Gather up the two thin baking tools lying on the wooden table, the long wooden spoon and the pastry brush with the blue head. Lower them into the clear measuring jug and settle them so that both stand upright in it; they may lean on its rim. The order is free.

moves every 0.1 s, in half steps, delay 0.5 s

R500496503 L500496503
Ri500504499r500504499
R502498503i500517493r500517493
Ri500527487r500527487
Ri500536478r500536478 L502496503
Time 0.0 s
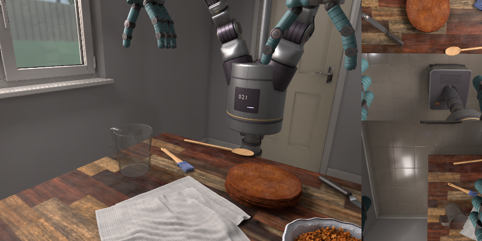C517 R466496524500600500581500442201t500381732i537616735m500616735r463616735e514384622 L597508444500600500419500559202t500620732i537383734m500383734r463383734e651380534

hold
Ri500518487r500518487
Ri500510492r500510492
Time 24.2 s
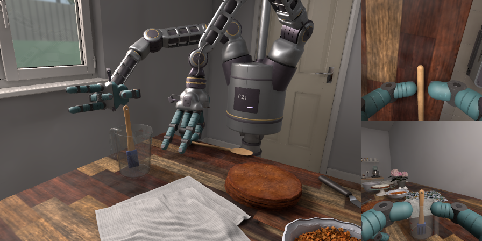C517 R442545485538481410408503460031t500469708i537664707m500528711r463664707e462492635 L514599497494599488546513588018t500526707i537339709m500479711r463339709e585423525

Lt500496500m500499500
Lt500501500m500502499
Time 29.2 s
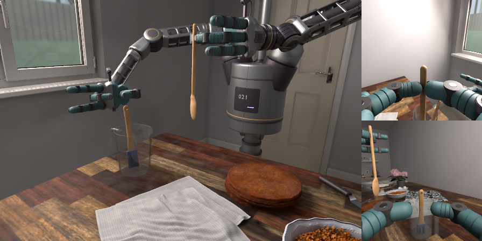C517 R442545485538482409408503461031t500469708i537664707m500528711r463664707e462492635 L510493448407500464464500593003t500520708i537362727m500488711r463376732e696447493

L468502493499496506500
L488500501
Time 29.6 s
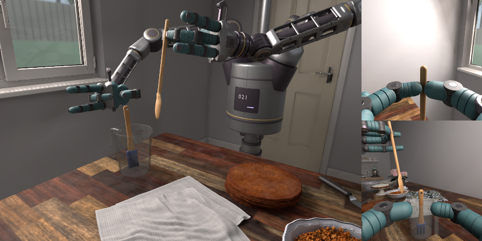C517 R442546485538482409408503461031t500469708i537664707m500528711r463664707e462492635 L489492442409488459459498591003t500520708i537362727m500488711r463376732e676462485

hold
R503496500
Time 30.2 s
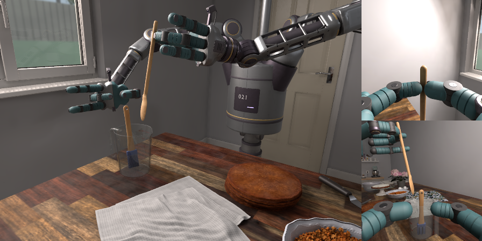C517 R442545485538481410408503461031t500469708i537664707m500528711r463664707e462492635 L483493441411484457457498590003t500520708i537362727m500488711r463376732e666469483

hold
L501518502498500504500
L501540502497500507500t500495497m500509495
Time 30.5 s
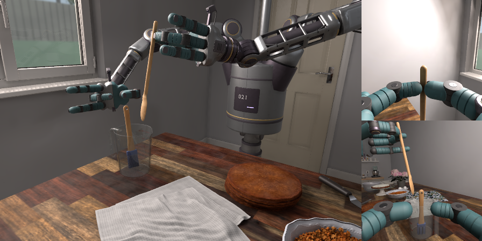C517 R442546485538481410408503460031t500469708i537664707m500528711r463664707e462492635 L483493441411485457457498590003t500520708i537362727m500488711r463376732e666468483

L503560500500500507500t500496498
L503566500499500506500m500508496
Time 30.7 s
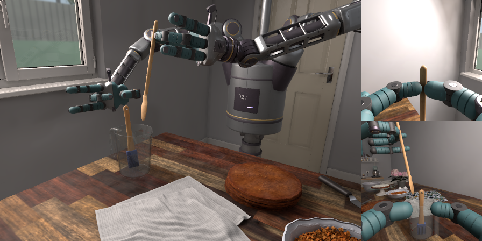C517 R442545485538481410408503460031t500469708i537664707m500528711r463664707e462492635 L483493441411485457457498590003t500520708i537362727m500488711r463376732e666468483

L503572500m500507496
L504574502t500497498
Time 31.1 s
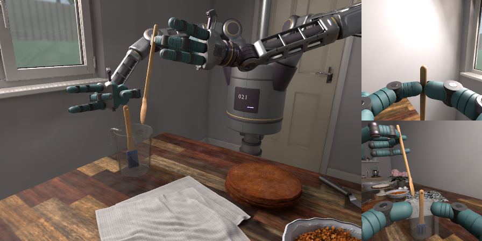C517 R442545485538481410408503461031t500469708i537664707m500528711r463664707e462492635 L483497441411483457457498590003t500520708i537362727m500488711r463376732e666474483

L503570500m500506497
L503562500
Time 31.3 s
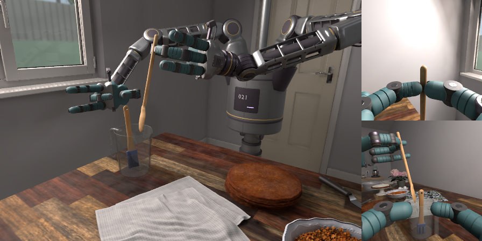C517 R442546485538481410408503461031t500469708i537664707m500528711r463664707e462492635 L483504441412481458457497590003t500520708i537362727m500488711r463376732e665482483

L504546502
L504532502
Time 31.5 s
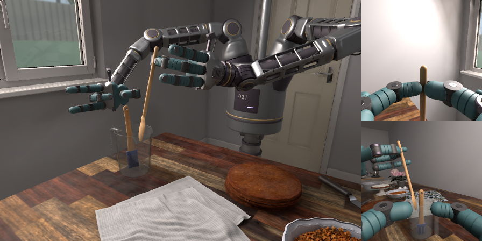C517 R442545485538481410408503461031t500469708i537664707m500528711r463664707e462492635 L483513441412480458457497590003t500520708i537362727m500488711r463376732e664489483

L503520500
L501516502t500498499i500497498m500504498
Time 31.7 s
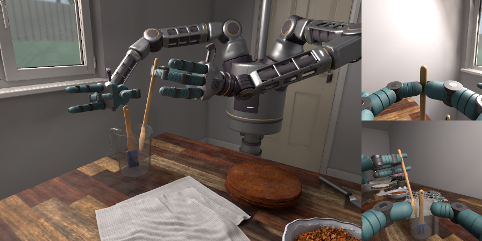C517 R442545485538481409408503461031t500469708i537664707m500528711r463664707e462492635 L482521441412480458458497590003t500520708i537362727m500488711r463376732e663495484

Lt500499499i500499499m500501499
L503500500t500501500i500499500m500499500
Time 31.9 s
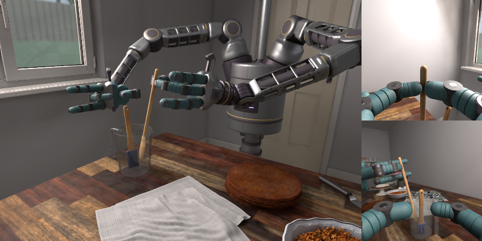C517 R442545485538482410408503461031t500469708i537664707m500528711r463664707e462492635 L482528441412480458458497591003t500520708i537362727m500488711r463376732e662500485

Lt500502500i500499499
Lt500503500m500498500
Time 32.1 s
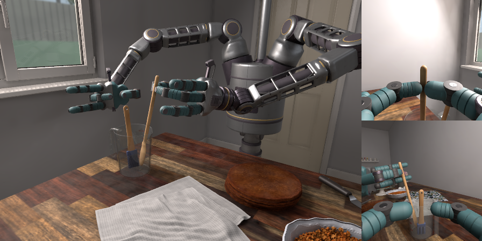C517 R442545485538481410408503460031t500469708i537664707m500528711r463664707e462492635 L483533441412480458458497590003t500520708i537362727m500488711r463376732e662503485

Lt500505500i500490493m500493500r500489495
Lt500509500i500485490m500488500r500479489
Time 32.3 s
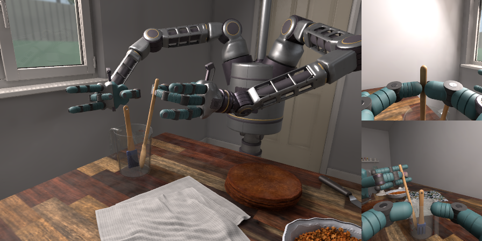C517 R442545485538481410408503460031t500469708i537664707m500528711r463664707e462492635 L482535441412480458458497591003t500520708i537362727m500488711r463376732e661504486

Lt500510500i500476483m500486500r500478488
Lt500506500i500481486r500479486
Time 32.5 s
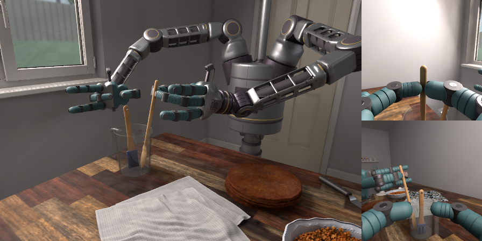C517 R442545485538481410408503460031t500469708i537664707m500528711r463664707e462492635 L482535441412480458457497590004t500520708i537365729m500488711r463376732e661504486

Li500488491m500495500r500483488
Li500493495r500486490
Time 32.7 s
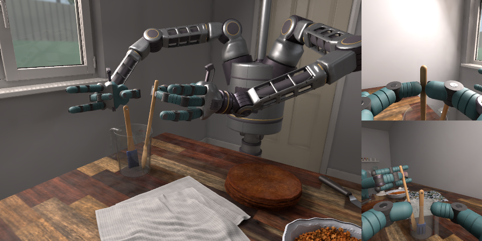C517 R442545485538481410408503460031t500469708i537664707m500528711r463664707e462492635 L482535441412480458457497590006t500521708i537367730m500487711r463376732e661504486

Li500493495r500490493
Li500493494
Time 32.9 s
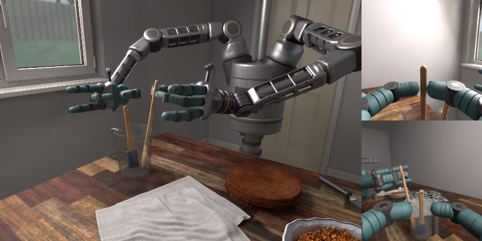C517 R442545485538481410408503460031t500469708i537664707m500528711r463664707e462492635 L482535441412480458457497590016t500525708i537362727m500481711r463366727e661504486

Li500492492
Li500494494r500497497
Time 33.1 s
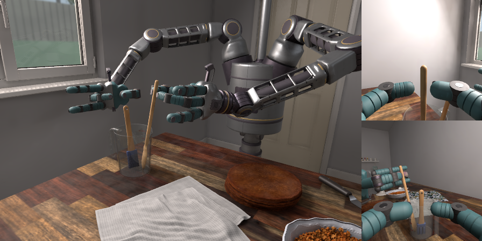C517 R442545485538481410408503460031t500469708i537664707m500528711r463664707e462492635 L482535441412480458457497590029t500531708i537350719m500473711r463352719e661504486

hold
hold
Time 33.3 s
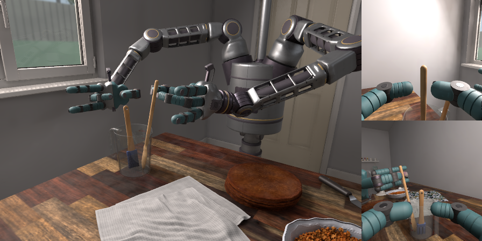C517 R442545485538481410408503460031t500469708i537664707m500528711r463664707e462492635 L482535441412480458457497590031t500531708i537347716m500472711r463341711e661504486

Lr500496496
hold
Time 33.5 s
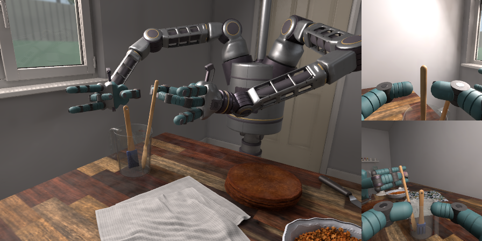C517 R442545485538481410408503460031t500469708i537664707m500528711r463664707e462492635 L482535441412480458457497590031t500531708i537342713m500472711r463338709e661504486

hold
L502496503r500495495
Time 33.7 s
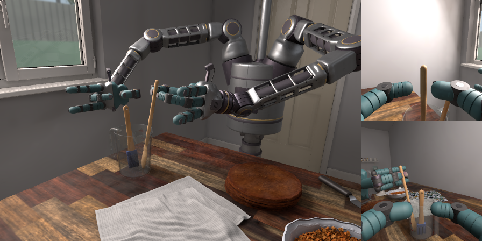C517 R442545485538481410408503460031t500469708i537664707m500528711r463664707e462492635 L482535441412480458457497590031t500531708i537343713m500472711r463339710e661504486

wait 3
L524496510
L546498521
L564496529
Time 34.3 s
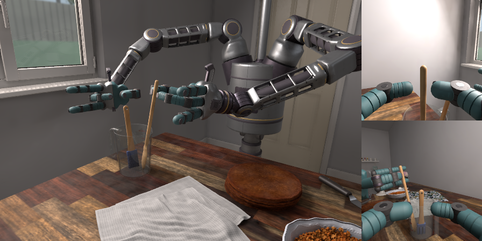C517 R442545485538481410408503460031t500469708i537664707m500528711r463664707e462492635 L482535441412480458457497590031t500531708i537343713m500472711r463339710e661504486

L570494534
L578488538
L583480542
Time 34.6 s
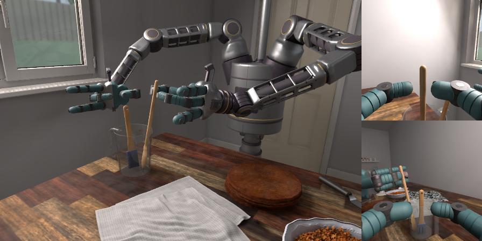C517 R442545485538481410408503460031t500469708i537664707m500528711r463664707e462492635 L482535441412480458457497590031t500531708i537343713m500472711r463339710e661504486

L584470544
L582466540
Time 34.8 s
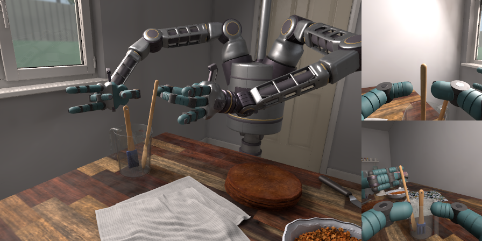C517 R442546485539481410408503460031t500469708i537664707m500528711r463664707e462492635 L487536443412481457457497590031t500531708i537343713m500472711r463339710e666503486

L565470533
L545478522
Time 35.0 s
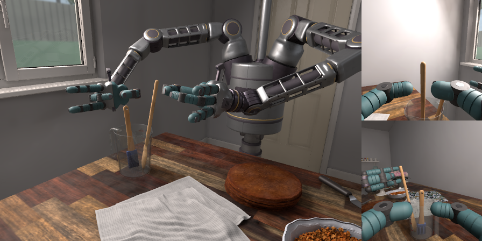C517 R442545485539481410408503460031t500469708i537664707m500528711r463664707e462492635 L494536446412481457457497590031t500531708i537343713m500472711r463339710e672502486

L521486512
R501496502
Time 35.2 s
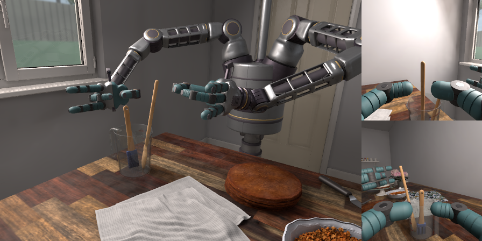C517 R442545485539481410408503460031t500469708i537664707m500528711r463664707e462493635 L503534451412481457456497590031t500531708i537343713m500472711r463339710e681500487

L501496502
hold
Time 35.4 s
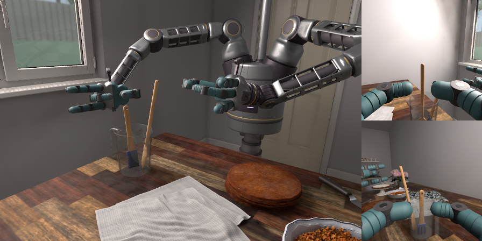C517 R442545485539481410408503460031t500469708i537664707m500528711r463664707e462493635 L512531455412482456456497590031t500531708i537343713m500472711r463339710e689496488

hold
hold
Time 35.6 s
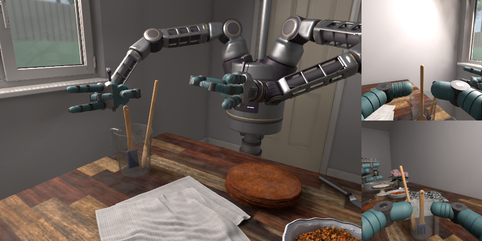C517 R442545485539481410408503460031t500469708i537664707m500528711r463664707e462493635 L517529458412482457457497590031t500531708i537343713m500472711r463339710e694493489

R501496502 L501496502
hold
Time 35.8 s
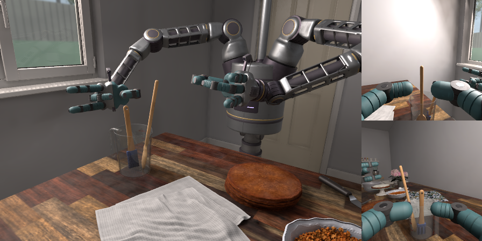C517 R442545485539481410408503460031t500469708i537664707m500528711r463664707e462493635 L518528458412481457457497590031t500531708i537343713m500472711r463339710e694493489

hold
L504496502
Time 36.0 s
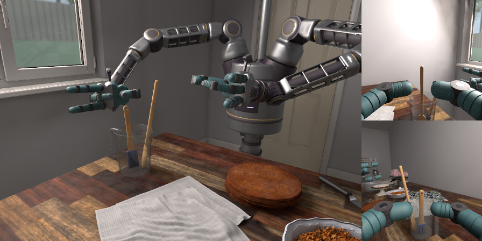C517 R442545485538481410408503460031t500469708i537664707m500528711r463664707e462492635 L518528458412481457457497590031t500531708i537343713m500472711r463339710e695494489

hold
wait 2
L501496502
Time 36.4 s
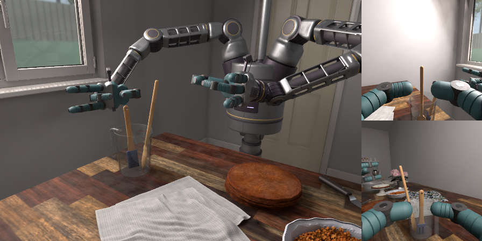C517 R442545485538481410408503460031t500469708i537664707m500528711r463664707e462492635 L518528458412480458457497590031t500531708i537343713m500472711r463339710e695494489

hold
hold
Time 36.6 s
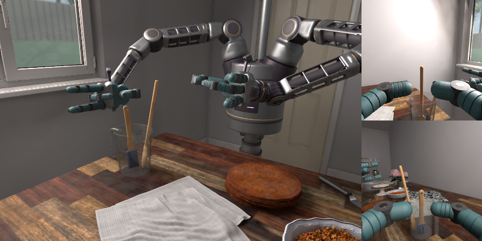C517 R442545485538481410408503460031t500469708i537664707m500528711r463664707e462492635 L518528458412480458457497590031t500531708i537343713m500472711r463339710e695494490

hold
hold
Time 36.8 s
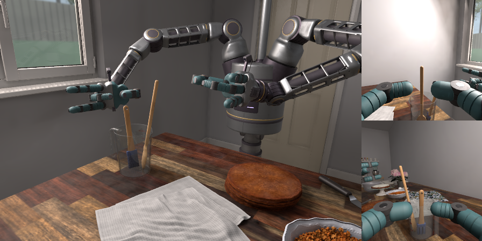C517 R442545485538481410408503460031t500469708i537664707m500528711r463664707e462492635 L518528458412480458457497590031t500531708i537343713m500472711r463339710e695494490

hold
hold
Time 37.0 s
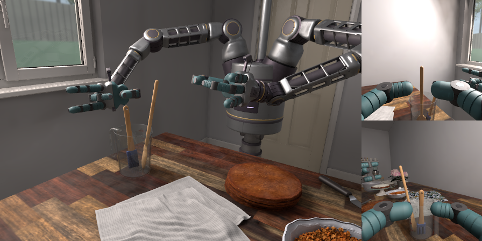C517 R442545485538481410408503460031t500469708i537664707m500528711r463664707e462492635 L518528458412480458457497590031t500531708i537343713m500472711r463339710e695494490

done
